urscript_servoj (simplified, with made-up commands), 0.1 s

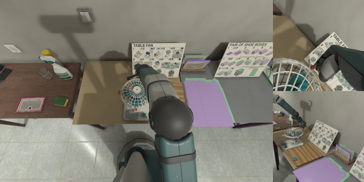R joints -98 52 81 10 0, -50 683 197, 0 0 -100, -14 99 0, 0, tips 21 44 81, 17 48 124, 6 44 74. Torso joints 715. Base. Head 90 65. Camera -60 235 884, 0 42 -91, 100 0 0
servoj([-1.7090, 0.9071, 1.4079, 0.1770, 0.0026])
rq_move(255)
set_thumb([0.021, 0.044, 0.081])
set_index([0.017, 0.048, 0.124])
set_middle([0.006, 0.044, 0.074])
set_torso([0.715])
set_base([0.000, 0.000, 0.0000])
set_head([1.5696, 1.1342])

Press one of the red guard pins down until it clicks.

servoj([-1.7095, 0.8796, 1.4042, 0.2092, 0.0020])
set_index([0.017, 0.045, 0.123])
